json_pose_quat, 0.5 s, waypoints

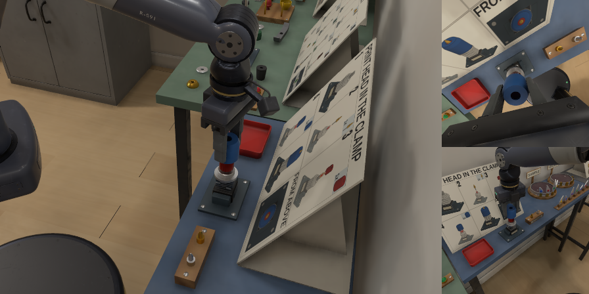R 503 -311 134, 0 -1 -100, -83 -56 0, 44. Camera 232 -827 638, 34 68 -65, 91 -42 3
{"arm": {"position": [0.503, -0.311, 0.134], "rotation": [0.003, 0.883, -0.469, 0.002], "gripper": 0.044}}

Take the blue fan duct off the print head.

{"arm": {"position": [0.529, -0.282, 0.146], "rotation": [0.002, 0.778, -0.629, 0.005], "gripper": 0.034}}
